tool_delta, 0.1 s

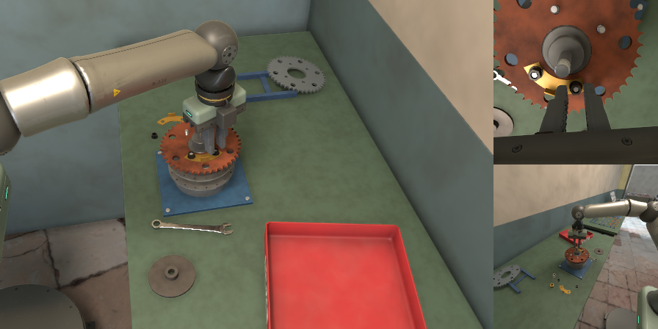R -33 646 664, 0 100 0, 78 0 63, 17. Camera 777, 3 73 69, 100 -4 0

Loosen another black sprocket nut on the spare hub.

R500500500500500555500
